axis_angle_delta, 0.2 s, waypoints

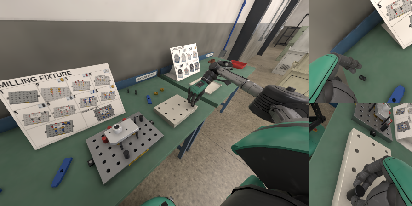R 453 -504 66, 0 -1 -100, 0 100 -1, 14, tips 15 34 123, 24 63 125, 5 63 124, -10 40 63, -21 40 56. L 384 425 172, 1 -1 -100, -99 -17 0, 95, tips 15 8 124, 23 -102 125, 6 -102 126, -10 -40 66, -22 -40 59. Base. Head -26 35. Camera 120 -39 476, 67 -36 -65, -44 -90 4

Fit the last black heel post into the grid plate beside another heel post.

right position: -0.1 0.7 2.5; rotation: 0.44 0.29 0.85 0.9; gripper: 0.0; thumb: 0.2 1.7 -0.6; index: -0.2 -1.0 -0.3; middle: 0.0 -0.6 -0.3; ring: 0.0 0.0 -0.4; little: 0.0 0.0 -0.2
left position: 0.0 0.0 0.0; rotation: -0.52 0.63 -0.58 0.5; gripper: 9.4; thumb: 0.0 -0.1 0.1; index: 0.1 0.0 0.0; middle: 0.0 0.0 0.0; ring: 0.0 0.0 0.0; little: 0.0 0.0 0.0
base: 0.0 0.0 0.0
head: 0.6 -0.8
